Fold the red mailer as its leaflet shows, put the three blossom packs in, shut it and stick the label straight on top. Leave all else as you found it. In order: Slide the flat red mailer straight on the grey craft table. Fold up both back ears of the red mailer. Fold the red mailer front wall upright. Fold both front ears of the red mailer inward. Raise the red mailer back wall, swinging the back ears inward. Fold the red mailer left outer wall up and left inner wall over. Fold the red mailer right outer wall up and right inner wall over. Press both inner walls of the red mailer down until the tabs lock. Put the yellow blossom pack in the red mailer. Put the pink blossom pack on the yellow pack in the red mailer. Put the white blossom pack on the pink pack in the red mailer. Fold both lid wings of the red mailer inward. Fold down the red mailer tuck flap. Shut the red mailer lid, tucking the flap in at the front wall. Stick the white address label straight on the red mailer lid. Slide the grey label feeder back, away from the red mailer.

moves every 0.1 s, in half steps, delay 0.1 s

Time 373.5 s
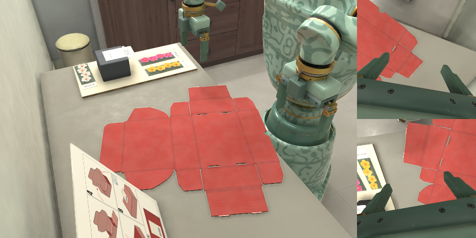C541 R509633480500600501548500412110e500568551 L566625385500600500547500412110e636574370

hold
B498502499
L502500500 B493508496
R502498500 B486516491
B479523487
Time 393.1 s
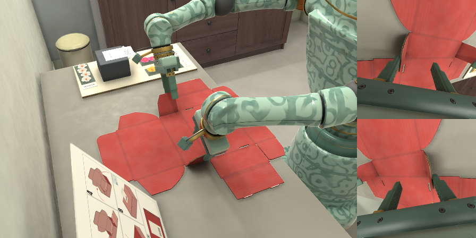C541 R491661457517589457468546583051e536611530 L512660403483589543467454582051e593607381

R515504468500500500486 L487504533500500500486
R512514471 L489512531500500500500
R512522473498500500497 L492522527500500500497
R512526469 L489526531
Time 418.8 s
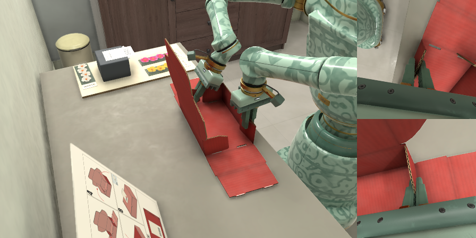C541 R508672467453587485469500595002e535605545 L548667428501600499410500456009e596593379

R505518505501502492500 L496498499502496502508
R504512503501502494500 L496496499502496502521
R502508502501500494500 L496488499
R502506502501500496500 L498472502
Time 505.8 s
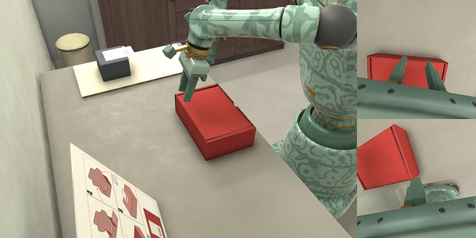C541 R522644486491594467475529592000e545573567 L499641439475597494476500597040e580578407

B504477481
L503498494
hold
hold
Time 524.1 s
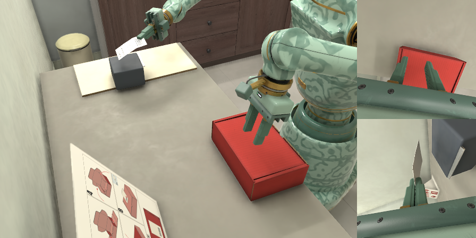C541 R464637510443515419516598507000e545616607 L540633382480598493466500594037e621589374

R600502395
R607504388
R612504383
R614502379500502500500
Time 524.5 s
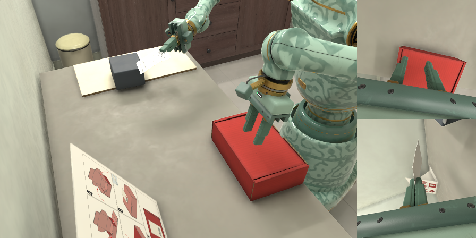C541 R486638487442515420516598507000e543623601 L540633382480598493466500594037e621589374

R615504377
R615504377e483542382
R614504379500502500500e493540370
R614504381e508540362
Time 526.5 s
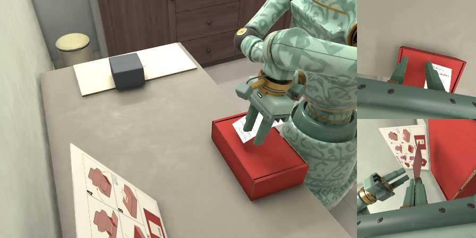C541 R557641411440515422516599506000e559643519 L540633382480598493466500594037e621589374

R498544514500488500500 L493534564
R499544510500492500500 L489544573
R503536507500496500500 L491548565
R505526505 L489548551
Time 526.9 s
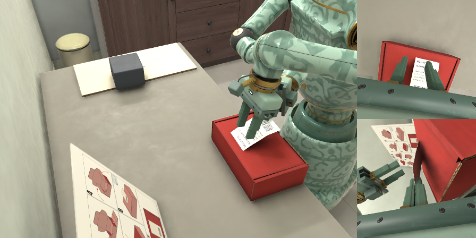C541 R556650414445515418516599507000e557646525 L538641396481598493466501594037e617590375

R506522503 L491548537
R506522503 L492548527
R504514503e498500502 L496546516
R502506502500500500510 L499542508
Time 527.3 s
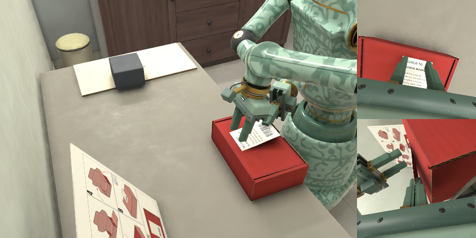C541 R557655414445515418516598507000e558648526 L536652403481598493466500594037e612593376

R502500500500500500506 L502532502
R502498500500500500514 L502520500
R502492500 L500508500
R502490500
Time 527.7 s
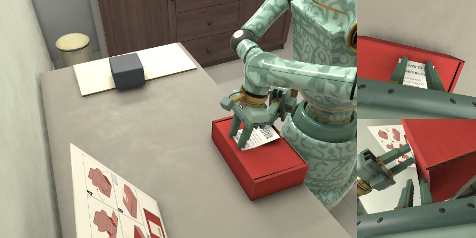C541 R557655414445514418516599507014e557648526 L536658404480598493466500594037e611596376

R502490500
R504494503
R512496514
R520494529
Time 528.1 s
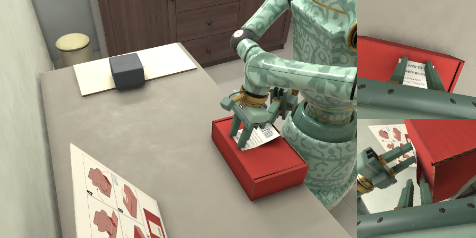C541 R558653415445515418516599507014e557647526 L536658404480598493466500594037e611596376

R516492541 L500498500
R507488548 L502490500500500500507
R497482560e477506547 L516480504
R487478573e469500560 L529478510
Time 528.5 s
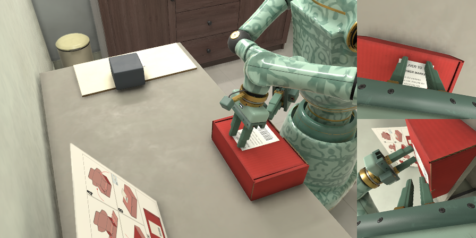C541 R561651424445515418516598507014e556651531 L536657404481598493466500594044e611596376

R480478582e465500572 L536492513
R473482587e468500580 L533512511
R467488590e471498587 L521520507
R458494593500504502503e474496593 L510518503
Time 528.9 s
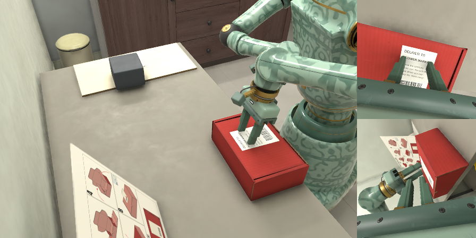C541 R556648442445515418516598507014e549651546 L543656406480598493466500594044e616596374

R442502597502510502500e479492600 L504498503
R425504600501516504500e485486607 L508480503
R410504606499520504500e492480612 L529480510
R397506610499524504504e500478613 L546494517
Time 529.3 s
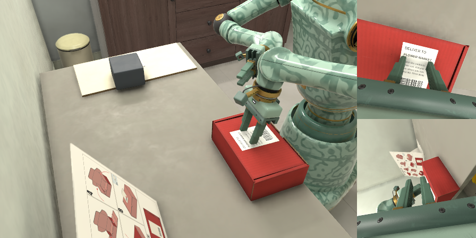C541 R543648463439514422515599507017e544649567 L545655406480598493466500594044e617596374

R387508611501528506500e507474606 L536510513
R381510608501532506500e513474595 L517518507
R377510608501532506500e517474581
R378510604501532506504e517478567 L504496501
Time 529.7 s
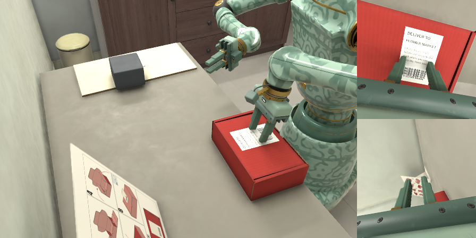C541 R518650486424512437512599504021e546644590 L551658409480598493466500594044e621598372

R383508596501532506500e515482551 L514482504
R388508589501532504500e511484536 L523480509
R400508578501528504500e507488523 L529494510
R411508570501526504504e504492513 L529512510
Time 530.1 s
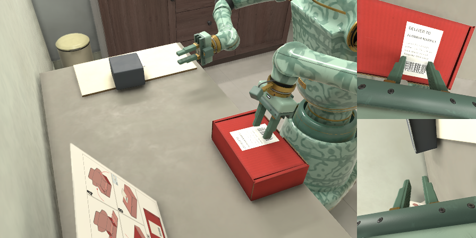C541 R493653506411509456509600503025e549639602 L554655410480598493466500594044e623597372

R429506554499520504500 L520520505
R448502541499516504500 L508516501
R468502524 L502492500
R487500508500504500500 L501464496500500500512
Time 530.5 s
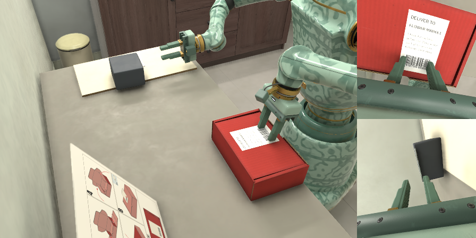C541 R479654518405507468507600502029e550638604 L557657411480598493466500594044e626599372

R497498504 L505444468
L510438433500500500512
L515436393
R500500498 L519438371500500500512
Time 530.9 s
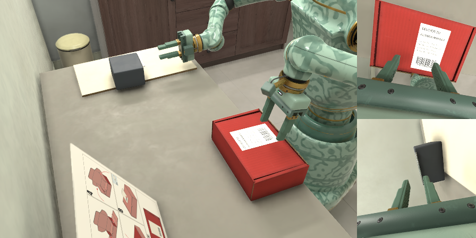C541 R478654518405507469507600502029e549638604 L558646401480598493466500594068e631599371

L519450382
L515464411
L507480451
L503494482
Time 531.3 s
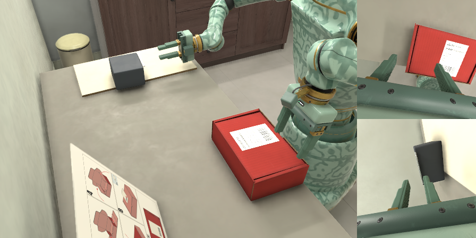C541 R478654518405507469507600502029e549638604 L562637379480598494467499594080e641603370

hold
hold
R502498500
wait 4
R482506495500500502495
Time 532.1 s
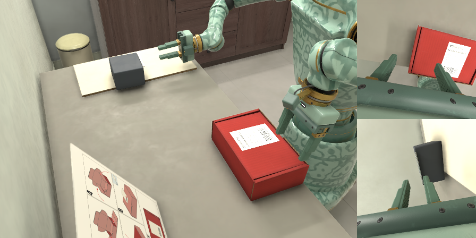C541 R478654518405507469507600502029e549638604 L562637378480598493466500594080e641603370

R463510489499500506489
R450514483499500508500
R444514482497500506500e481504461
R450508483497500504500e481498465 L500498500
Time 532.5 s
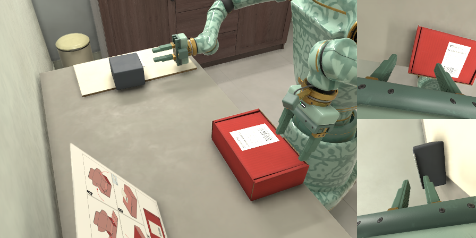C541 R471656516405504469503600501029e548639600 L562637378480598493466500594080e641603370

R462500486e486494472
R473500492
R480498495
R490500497
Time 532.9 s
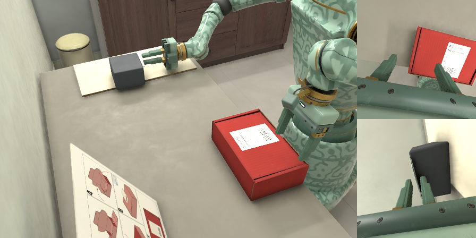C541 R462658513405502469502600500018e545639594 L561637378480598493466500594080e641603370

hold
hold
R502498500500500500482
hold
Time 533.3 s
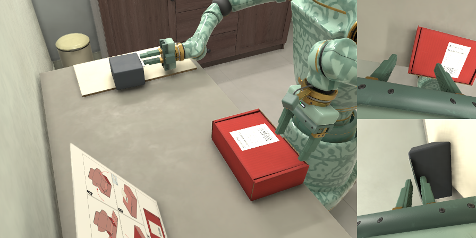C541 R461658512405502469502600500018e544639593 L561637378480598493466500594080e641603370

hold
hold
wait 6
R500494500498502502500
R500490500497502504500
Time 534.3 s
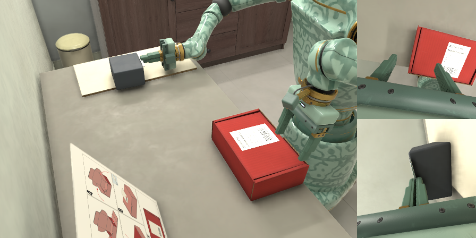C541 R461658512405502469501600501003e544639593 L561637378480598493466500594080e641603370

R500484502497502508500
R500480502495500509500
R499476504494500511500
R497478506
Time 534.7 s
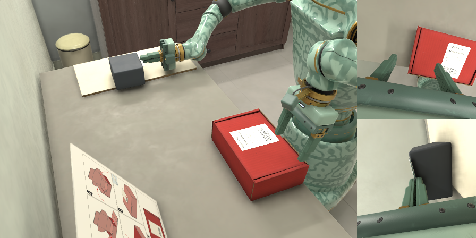C541 R461657512405499468499600500003e544639593 L561637378480598493466500594080e641603370

R490480513497500510500
R483484520
R474488529497502508500
R469484532497502508500
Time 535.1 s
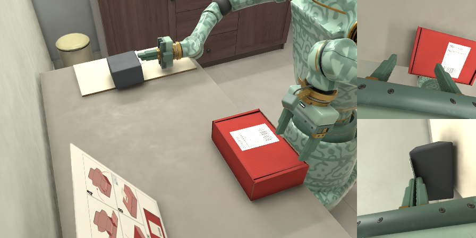C541 R458656515406497466497600500003e545638594 L561637378480598493466500594080e641603370

R466484538497502508500
R464484539497502506500
R464486537497502506500e497492504
R467486534497502506500e496494499
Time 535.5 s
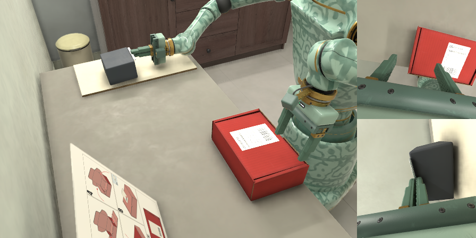C541 R450656521406497465497600500003e545636596 L561637378480598493466500594080e641603370

R473488531e498498500
R478486527497502506500e498498498
R485488520497502504500e500500498
R492490511497502504500e500500498
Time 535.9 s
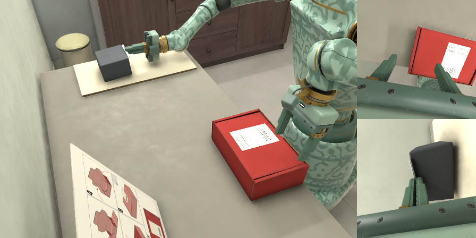C541 R444656527407498464498600500003e544634597 L561637378480598493466500594080e641603370

R499496506498502500500
R499500504500502498500
R499500504500502498500
R500502502500502498500
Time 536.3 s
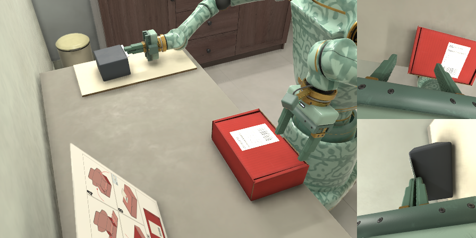C541 R444657528407501464501600501003e544633597 L561637378480598493466500594080e641603370

hold
hold
hold
hold
R498500502498500502500
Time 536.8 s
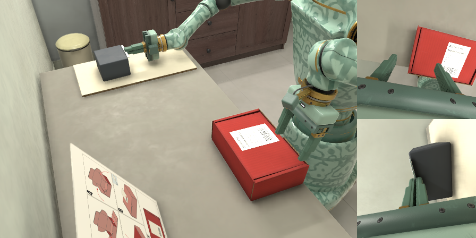C541 R444657528407502464502600501003e544633597 L561637378480598493466500594080e641603370

R500506502497500504523
R500506500
hold
hold
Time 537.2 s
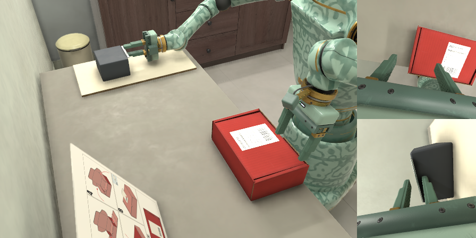C541 R444657528407500464500600500026e544634597 L561637378480598493466500594080e641603370

R502504500500500500509
hold
R506498503500500498507
R523496507
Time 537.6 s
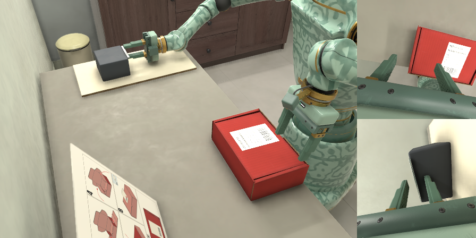C541 R444658528407500464500600500034e544634596 L561637378480598493466500594080e641603370

R540492514501500496506
R554488520501500494500
R562480521503500492506
R570466520506500489500e522458558
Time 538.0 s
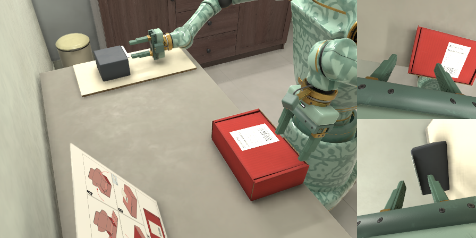C541 R451657531407503464503600501047e547632604 L561637378480598493466500594080e641603370

R572454518506500487506e522448556
R563454513504500488500e522456544
R545464509503500492500e518470531
R524480503
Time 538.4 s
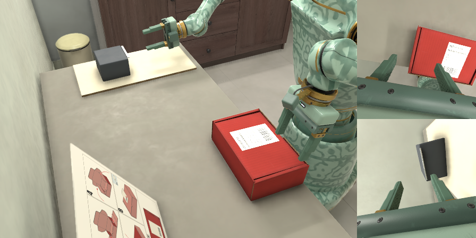C541 R465649535407512465511599504059e552624615 L561637378480598493466500594080e641603370

R508494501
R502496500
hold
hold
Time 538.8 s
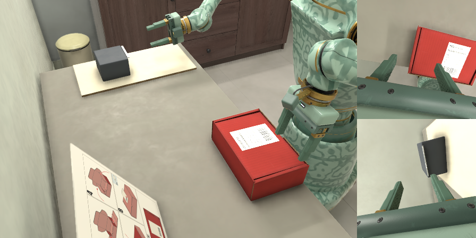C541 R468646535407514465513599505059e553622617 L561637378480598493466500594080e641603370

hold
hold
hold
hold
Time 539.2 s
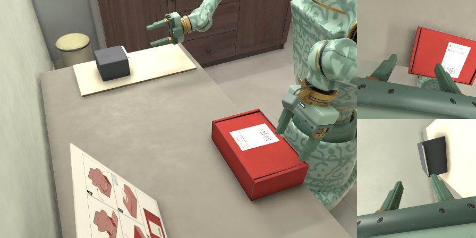C541 R468646535407514465513599505059e553622617 L561637378480598493466500594080e641603370

hold
hold
hold
hold
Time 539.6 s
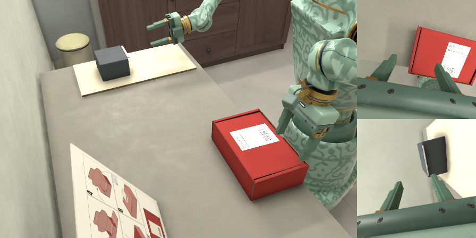C541 R468646535407514465513599505059e553622617 L561637378480598493466500594080e641603370

done
